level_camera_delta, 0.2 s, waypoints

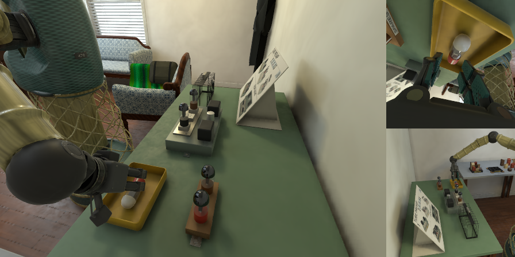R -160 363 325, 15 77 62, -99 7 16, 47. Camera 440, 0 54 84, 100 0 0

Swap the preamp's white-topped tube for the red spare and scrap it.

R513481490478478487504
